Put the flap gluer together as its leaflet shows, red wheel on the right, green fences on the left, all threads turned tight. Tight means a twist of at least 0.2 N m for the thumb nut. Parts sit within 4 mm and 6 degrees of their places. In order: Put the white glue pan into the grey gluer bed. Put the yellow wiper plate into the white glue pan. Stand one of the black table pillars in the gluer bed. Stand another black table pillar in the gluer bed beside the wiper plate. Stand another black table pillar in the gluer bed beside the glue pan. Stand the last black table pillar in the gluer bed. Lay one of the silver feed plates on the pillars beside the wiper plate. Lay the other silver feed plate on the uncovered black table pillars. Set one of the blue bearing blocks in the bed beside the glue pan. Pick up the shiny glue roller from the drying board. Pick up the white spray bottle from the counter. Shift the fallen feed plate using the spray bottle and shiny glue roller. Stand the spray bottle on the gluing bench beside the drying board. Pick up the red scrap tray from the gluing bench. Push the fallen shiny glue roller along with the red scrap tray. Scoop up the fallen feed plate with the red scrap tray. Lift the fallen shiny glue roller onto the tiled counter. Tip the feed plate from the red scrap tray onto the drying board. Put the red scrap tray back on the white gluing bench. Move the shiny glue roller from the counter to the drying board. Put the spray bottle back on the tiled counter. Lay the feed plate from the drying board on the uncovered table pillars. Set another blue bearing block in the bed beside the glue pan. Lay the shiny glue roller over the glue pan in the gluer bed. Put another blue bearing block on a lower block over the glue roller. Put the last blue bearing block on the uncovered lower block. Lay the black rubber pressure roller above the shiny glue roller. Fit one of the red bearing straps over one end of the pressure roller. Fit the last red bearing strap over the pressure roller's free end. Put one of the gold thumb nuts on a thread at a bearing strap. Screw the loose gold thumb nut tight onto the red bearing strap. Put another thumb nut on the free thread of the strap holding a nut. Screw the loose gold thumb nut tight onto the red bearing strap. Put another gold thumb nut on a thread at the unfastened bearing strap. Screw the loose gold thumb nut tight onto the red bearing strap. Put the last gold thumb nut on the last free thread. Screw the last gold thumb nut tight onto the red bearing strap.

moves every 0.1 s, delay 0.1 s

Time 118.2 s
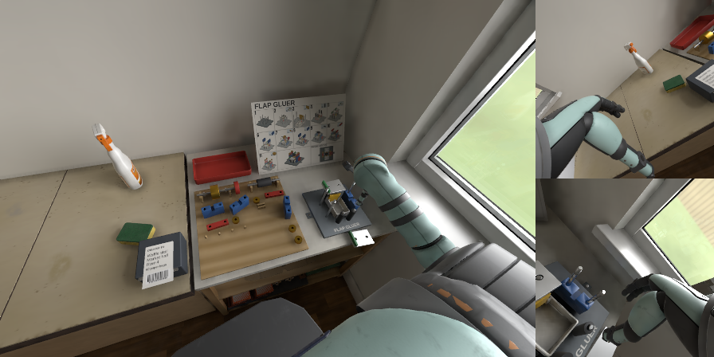C549 R592636340498600498596503527064t512502604i518579605m504578605e605606270 L380588249500600500546499411081t513510603i518411604m503410605e401501169 E473544

R502536469500504502500e511492471
R501534484e504497485
R501527494m500501500e495506490
R500519498e494507495
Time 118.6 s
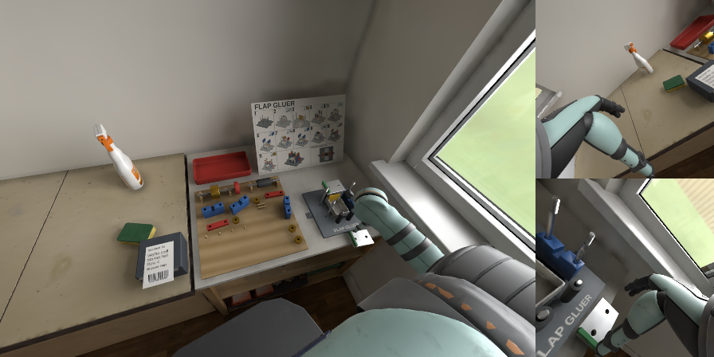C549 R594652327496600499598505520081t512489603i518589604m503589605e608605257 L380588249500600500546499411081t513510603i518411604m503410605e400502169 E473544

R500511500
R500506500
hold
hold
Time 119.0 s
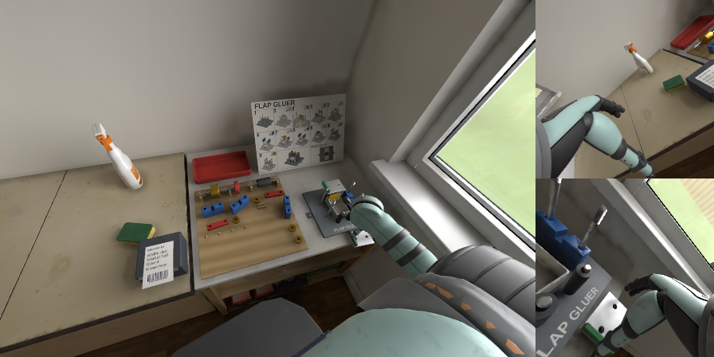C549 R594658326495600499598505520081t512489603i518589604m503590605e607606255 L380588249500600500546499411081t513510603i518411604m503410605e401501169 E473544

R500499500
hold
hold
R499506498501501500500
R498513498
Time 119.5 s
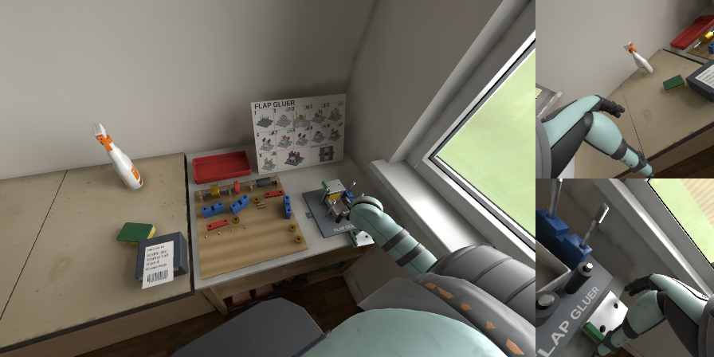C549 R594658326495600499598505520081t512489603i518589604m503590605e607606255 L380588249500600500546499411081t513510603i518411604m503410605e401501169 E473544

R499513498
R500511499t500503501i499494501m500497500
Rt500505501i499491501m500495500
R500501500i500492501
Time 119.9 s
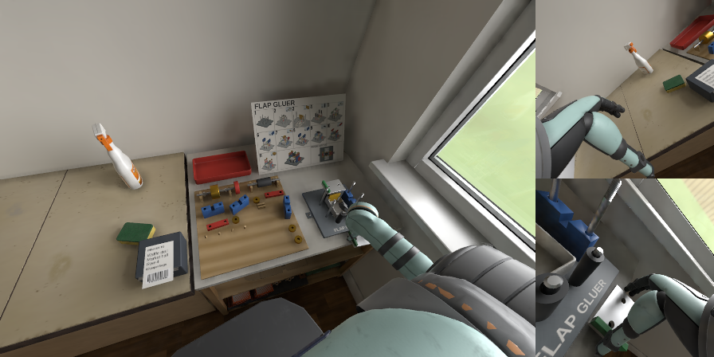C549 R593664325495600500598505520081t513490604i518586605m503588605e606607255 L380588249500600500546499411081t513510603i518411604m503410605e401501169 E473544

Rt500505501i500494500m500495500
Rt500501500i500500501m500495500
Rm500495500
Rm500495500
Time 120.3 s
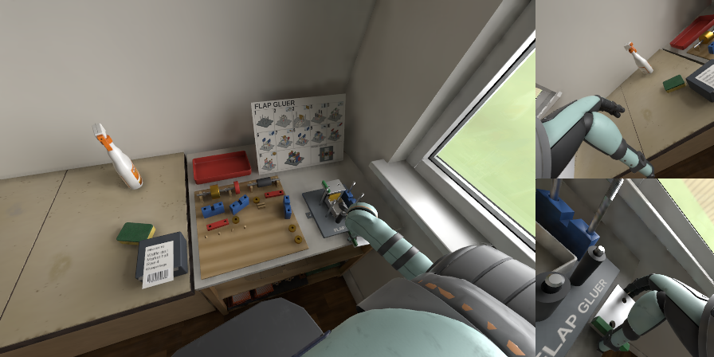C549 R593665326495600500598505520076t513493604i518582605m504582605e606607256 L380588249500600500546499411081t513510603i518411604m503410605e401501169 E473544

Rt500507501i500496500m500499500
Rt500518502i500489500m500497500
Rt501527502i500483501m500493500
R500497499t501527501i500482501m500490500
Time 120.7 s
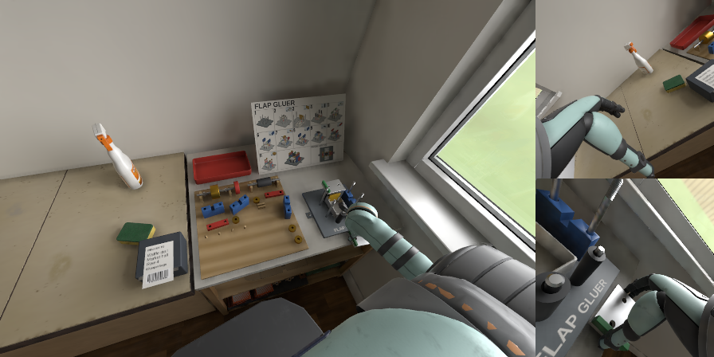C549 R593665326496600500598504520072t513497604i518581605m504582605e606607256 L380588249500600500546499411081t513510603i518411604m503410605e401501169 E473544

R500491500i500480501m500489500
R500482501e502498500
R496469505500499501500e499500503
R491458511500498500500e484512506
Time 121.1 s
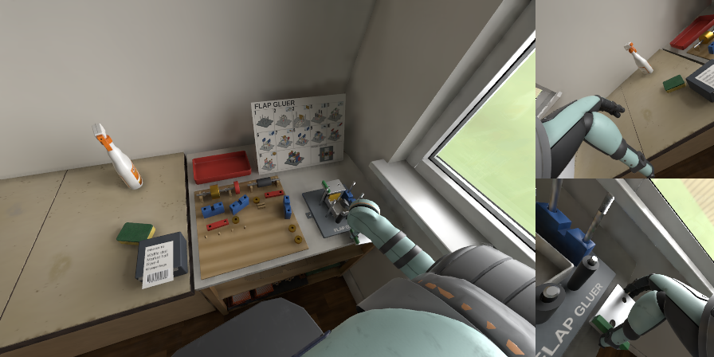C549 R593659326495600500598505520071t513498605i518581605m504582605e606607255 L380588249500600500546499411081t513510603i518411604m503410605e400501169 E473544

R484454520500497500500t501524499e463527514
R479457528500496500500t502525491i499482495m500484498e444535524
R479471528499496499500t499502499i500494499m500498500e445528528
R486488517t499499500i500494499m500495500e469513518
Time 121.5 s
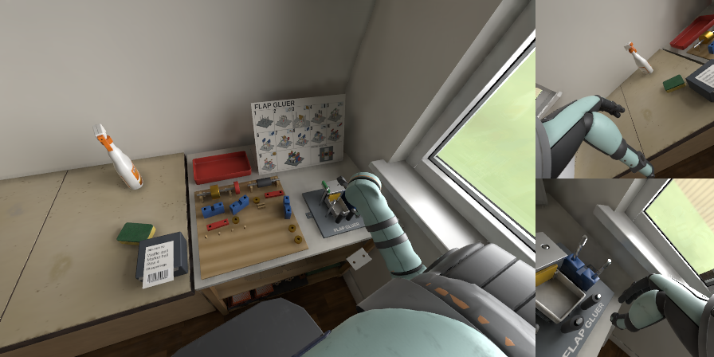C549 R585641336494600499597506525016t514531602i517555604m504565605e592617261 L380588249500600500546499411081t513510603i518411604m503410605e400502169 E473544

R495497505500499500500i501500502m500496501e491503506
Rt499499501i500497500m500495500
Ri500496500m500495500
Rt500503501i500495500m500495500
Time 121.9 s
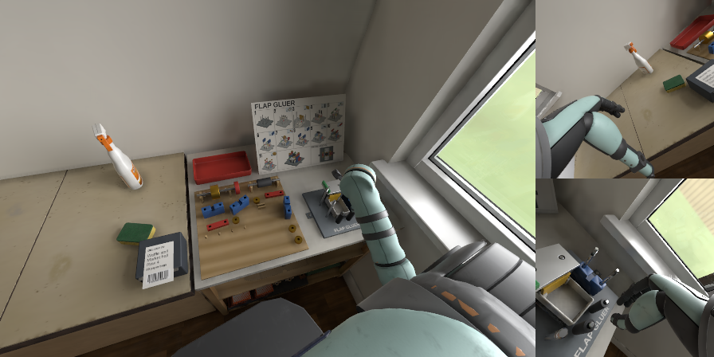C549 R583640339495600499596505526018t513526604i518552605m504561605e584620266 L380588249500600500546499411081t513510603i518411604m503410605e401502169 E473544

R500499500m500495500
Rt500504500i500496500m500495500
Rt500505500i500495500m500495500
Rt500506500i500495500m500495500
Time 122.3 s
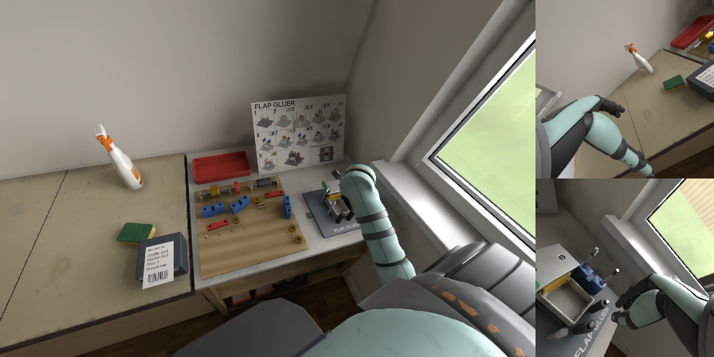C549 R583640339495600499596505526009t513530605i518548605m504556605e584620266 L380588249501600499546499411081t513510603i518411604m503410605e401502169 E473544

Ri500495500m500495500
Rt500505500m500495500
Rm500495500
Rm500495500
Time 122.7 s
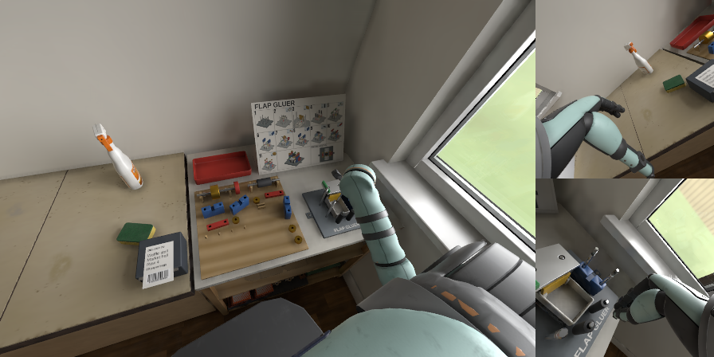C549 R583640339495600499596505526000t513534605i518544606m504550605e584620266 L380588249500600500546499411081t513510603i518411604m503410605e400502169 E473544

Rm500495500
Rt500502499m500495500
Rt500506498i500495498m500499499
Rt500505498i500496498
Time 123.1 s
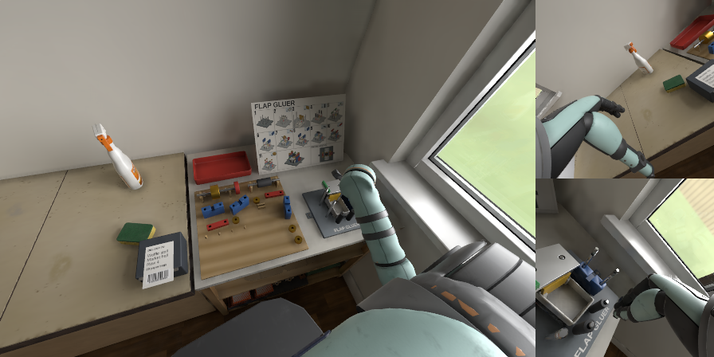C549 R583640339495600499596505526000t513535605i518544606m504544606e584620266 L380588249500600500546499411081t513510603i518411604m503410605e400502169 E473544

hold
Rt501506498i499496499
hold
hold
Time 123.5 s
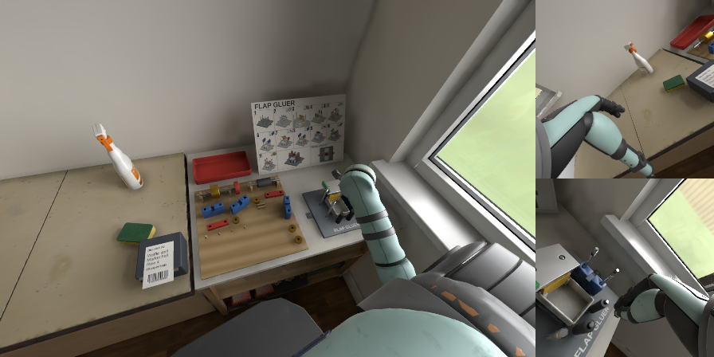C549 R583640339495600499596505526000t512537604i518544606m504545605e584620266 L380588249500600500546499411081t513510603i518411604m503410605e400502169 E473544

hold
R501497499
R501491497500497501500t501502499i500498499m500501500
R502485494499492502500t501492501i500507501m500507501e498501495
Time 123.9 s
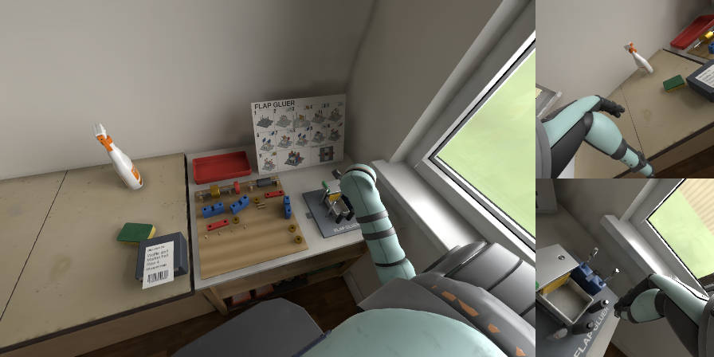C549 R583639338495600499596506527000t512537604i518543606m504545605e584620266 L380588249500600500546499411081t513510603i518411604m503410605e400502169 E473544

R505486487498482505500t501484500i501515501m500514501e520493485
R507490479496472508500t501483500i501517501m500514501e547479473
R508494476494467509500i500514500
R507496475493466509500i499507498
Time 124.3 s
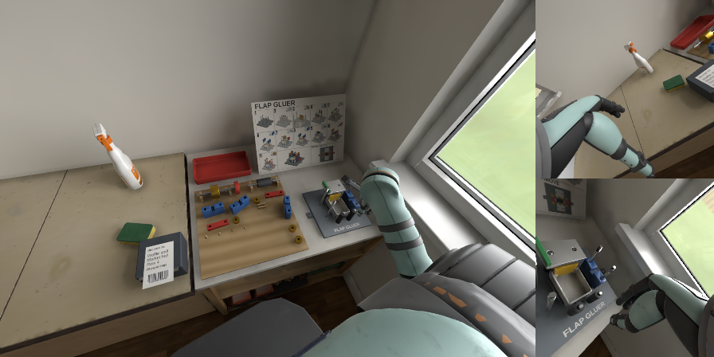C549 R585634332488599491582515555022t513522605i519556607m504558606e593616259 L380588249501600500546499411081t513510603i518411604m503410605e401502169 E473544

R506497476492466508500
R506497477491465506500
R506497477491465505500
R506497477490467505500m500500499e514483485
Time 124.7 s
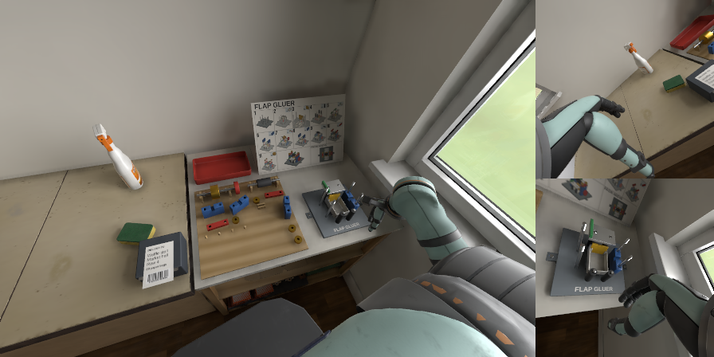C549 R587633321488595472541531586030t513518605i517560605m504561606e608604247 L380588249500600500546499411081t513510603i518411604m503410605e400502169 E473544

R505497480491473503500
R503498486494479501500
R501499493497489501500
R501499497498497500500
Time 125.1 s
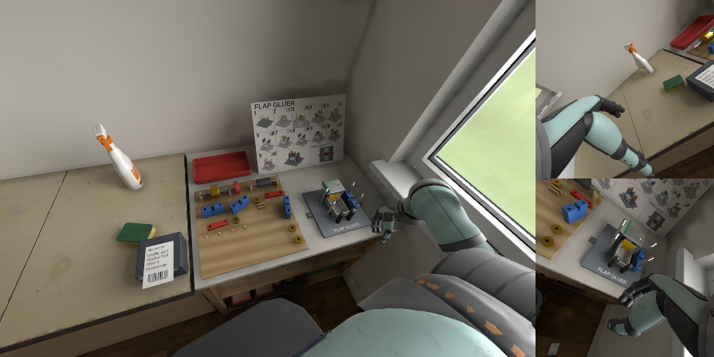C549 R589633313497591459506541591030t513518605i517560605m504560605e613598242 L380588249500600500546499411081t513510603i518411604m503410605e400502169 E473544

hold
R500498500500500500500
hold
R500499500
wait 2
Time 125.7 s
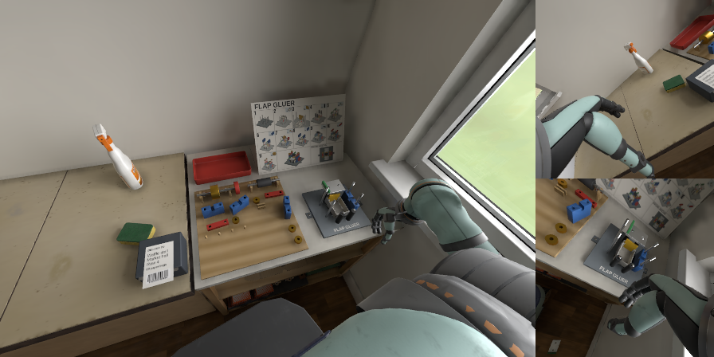C549 R589632313498591458505542590030t513518605i517560605m504561605e614597242 L380588249500600500546499411081t513510603i518411604m503410605e400502169 E473544

E501500
E513498
E536496
E565492
E594488
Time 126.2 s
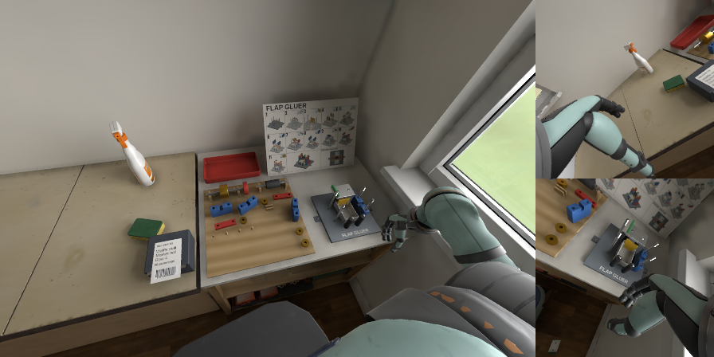C549 R596633304494591458513542590030t513518605i517560605m504561605e614598232 L382588260500600500538499407081t513510603i518411604m503410605e395502178 E478544

E620485
E641482
E655481
E662480
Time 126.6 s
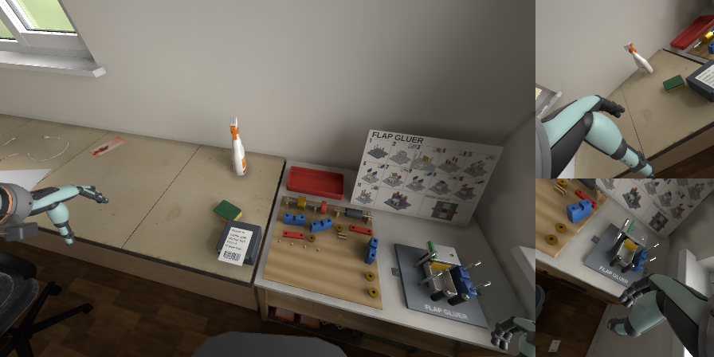C545 R621634245474591467556542571030t513518605i517560605m504561605e601599174 L414589315500600499486499401081t513510603i518411604m503410605e384503238 E508540

E661480
E652481
E635483
E613486
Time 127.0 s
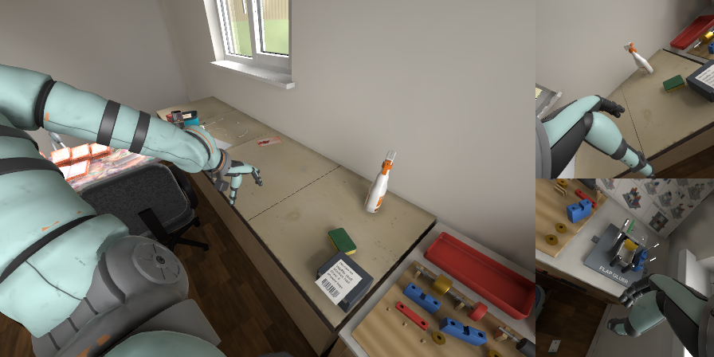C538 R604637163459591491589542518030t513518605i517560605m504561605e542602121 L490592349500600499426499433081t513510603i518411604m503410605e418506309 E548535

E585489
E553493
hold
hold
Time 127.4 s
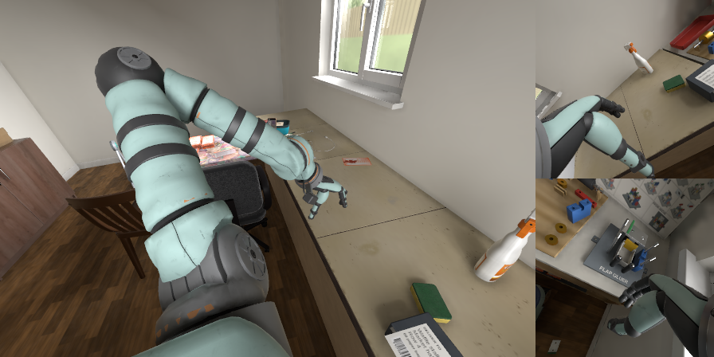C534 R575638130458591507589542486030t513518605i517560605m504561605e502603113 L534594345500600500407499464081t513510603i518411604m503410605e452508333 E569532

hold
hold
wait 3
E491502
E470505
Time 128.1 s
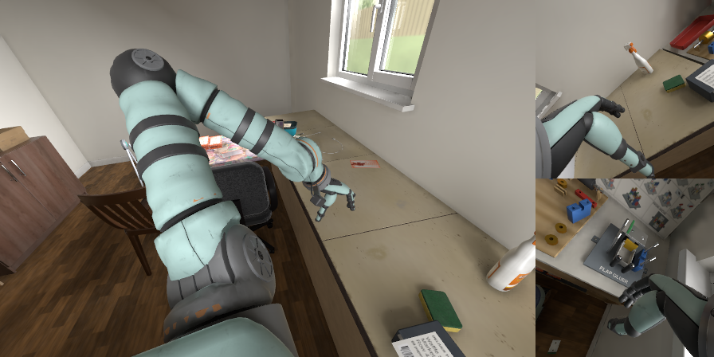C534 R573638129458591507589542484030t513518605i517560605m504561605e500603113 L536594344500600500406499466081t513510603i518411604m503410605e454508334 E570532

E440510
E408514
E380519
E360522
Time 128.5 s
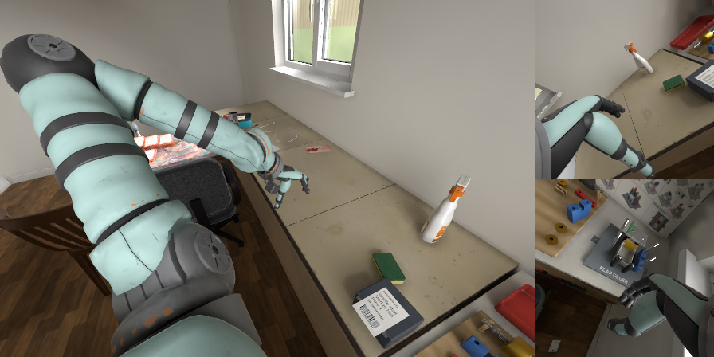C538 R597637153458591496590542509030t513518605i517560605m504561605e532602118 L502592350500600500419499441081t513510603i518411604m503410605e426506317 E554535

E348524
E345525
E352523
E369521
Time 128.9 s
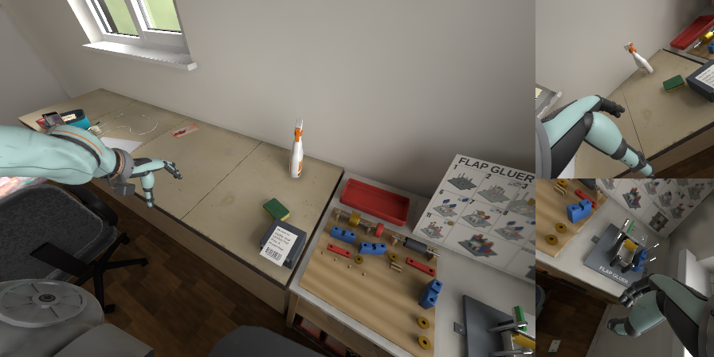C546 R623634229469591471565542563030t513518605i517560605m504561605e592599161 L427589326500600499473499404081t513510603i518411604m503410605e387503254 E516541

E394517
E426512
E458507
hold
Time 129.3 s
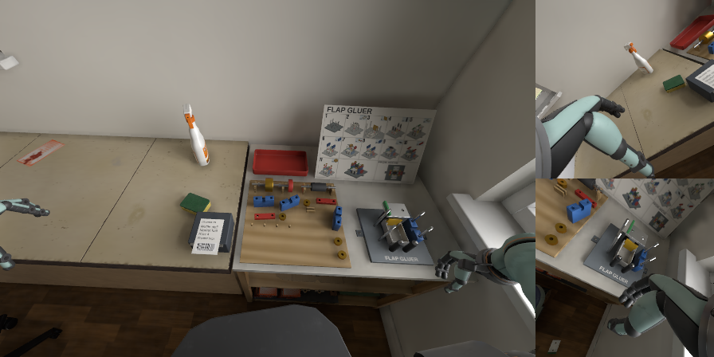C550 R610632282485591460532542585030t513518605i517560605m504561605e613597208 L392587285500600499517499401081t513510603i518411604m503410605e387501203 E490545

hold
hold
hold
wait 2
B500501500
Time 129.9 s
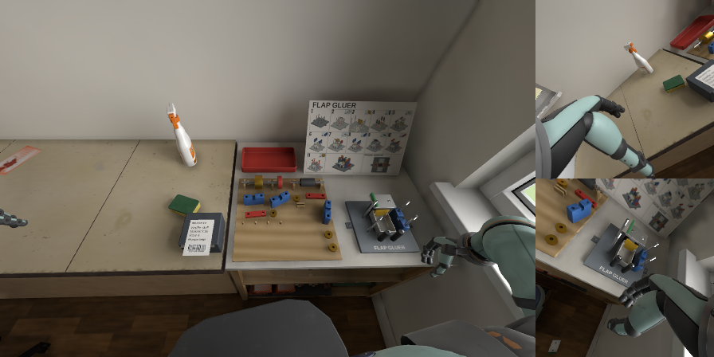C551 R608632287487591460528542586030t513518605i517560605m504561605e613597212 L390587281500600499521499402081t513510603i518411604m503410605e388501198 E488545

B501507500
B504516500
B506527499
B508536499
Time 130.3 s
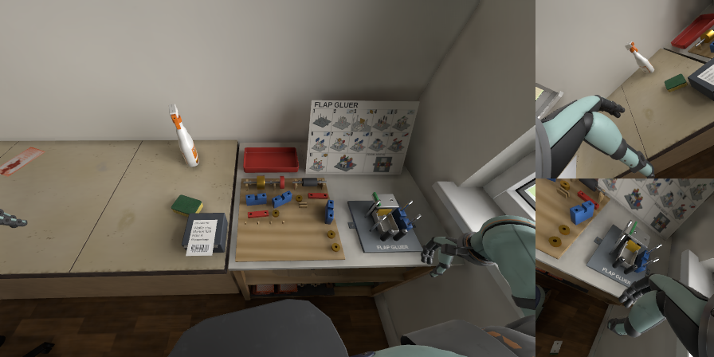C551 R607633287486591460528542586030t513518605i517560605m504561605e612597213 L389587281500600500521500402081t513510603i518411604m503410605e387501198 E488545

B509545499
B511552499
B512557499
B513561499
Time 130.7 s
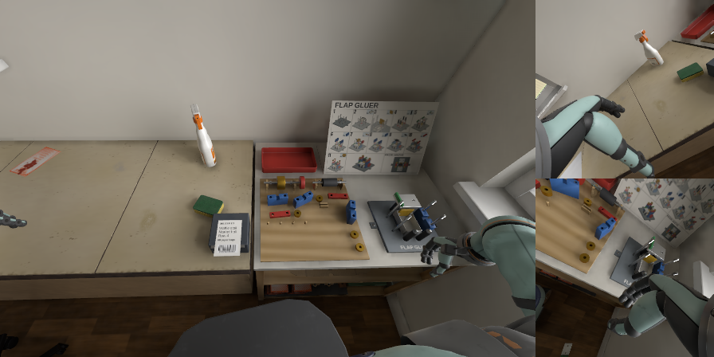C551 R608632287487591460528542586030t513518605i517560605m504561605e616597212 L389587281500600500521499402081t513510603i518411604m503410605e391501198 E488545

B513564498
B514564498
B514563499
B513560499
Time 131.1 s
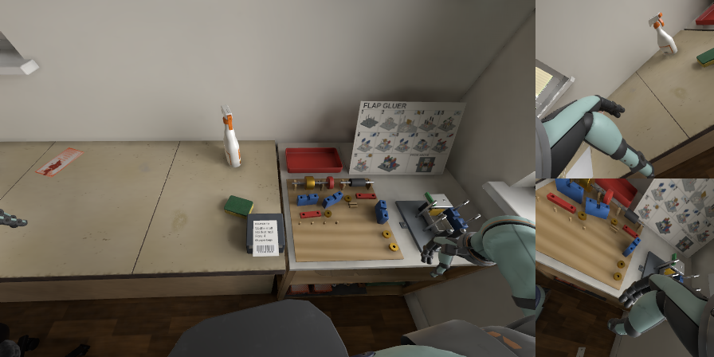C551 R608632287487591460528542586030t513518605i517560605m504561605e617597213 L390587281500600500521499402081t513510603i518411604m503410605e392501198 E488545

B511556499
B510550499
B509542499
B507533499
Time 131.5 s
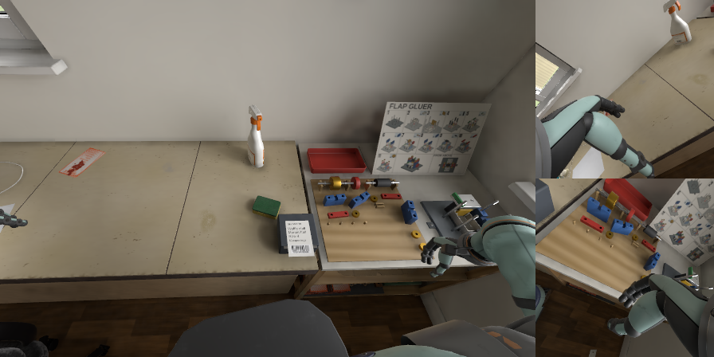C551 R609632287487591460529542586030t513518605i517560605m504561605e617597213 L390588281501600499521499402081t513510603i518411604m503410605e392501198 E488545

B505524499
B503515500
hold
hold
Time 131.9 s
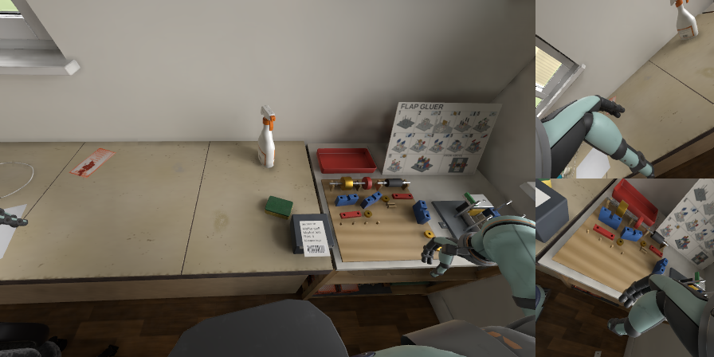C551 R609632287487591460529542586030t513518605i517560605m504561605e615597212 L390588281501600499521499402081t513510603i518411604m503410605e390501198 E488545

hold
hold
hold
hold
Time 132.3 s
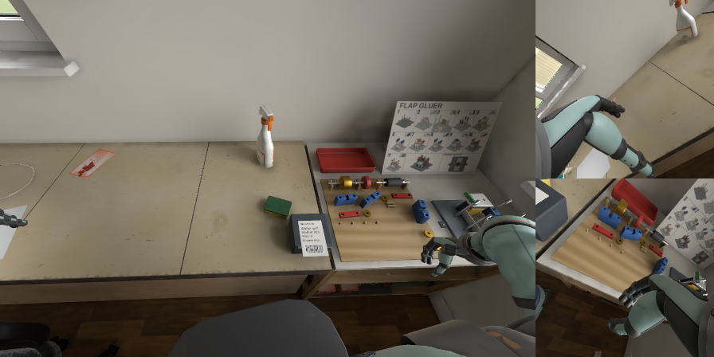C551 R608632287487591460528542586030t513518605i517560605m504561605e613597212 L389587281500600499521499402081t513510603i518411604m503410605e387501198 E488545

hold
hold
hold
R499500506501503500500t500496500i500504500m500504500
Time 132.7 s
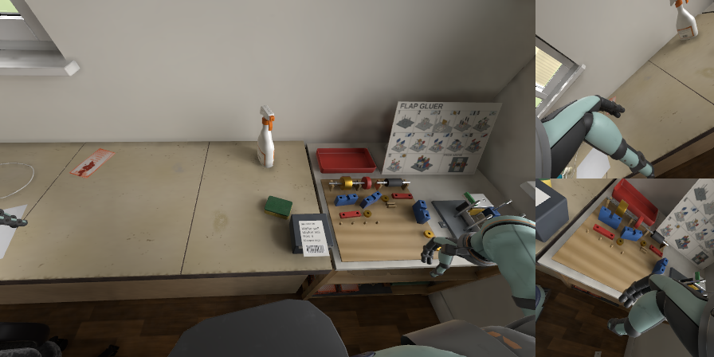C551 R608632287487591460528542586030t513518605i517560605m504561605e613597212 L390587281500600499521499402081t513510603i518411604m503410605e388501198 E488545

R496501515502506499500t500493500i500507500m500507500
R492503526504511498500
R489505536505515498500e496516531
R487506545506519497500e493520541
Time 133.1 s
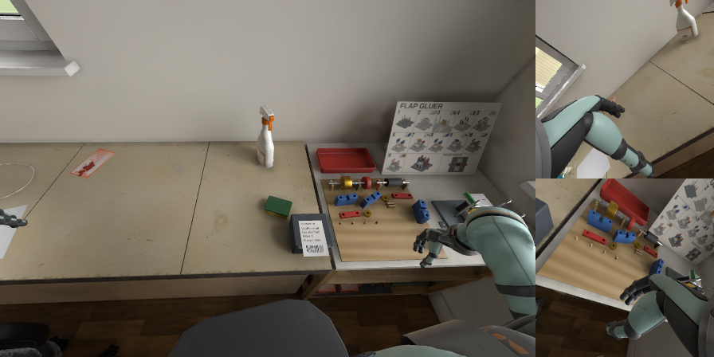C551 R606634296484592465540538583042t513512605i517566605m503567605e614599218 L390587281500600500521499402081t513510603i518411604m503410605e388501198 E488545

R485507551507521496500e489521548
R484507553507522495500e484520551
R484507554507523494500e479519553
R483507553506522494500e473516553
